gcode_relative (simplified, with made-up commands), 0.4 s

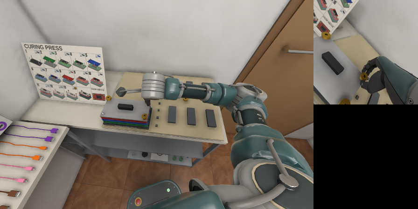R 482 -89 110, 0 1 -100, 99 -15 0, 20, tips 14 29 124, 24 65 125, 6 64 125, -10 42 56, -22 42 51. Base. Head -17 53. Camera 123 -26 569, 57 -17 -80, -29 -96 0

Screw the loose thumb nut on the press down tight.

G91 G1 X0.1 Y0.1 Z-0.2 A0.4 B0.0 C-13.0 S25.9
M100 (thumb) -1.8 -7.0 1.3
M100 (index) 0.9 6.1 1.1
M100 (middle) 0.0 6.2 1.3
M100 (ring) 1.4 -1.3 1.3
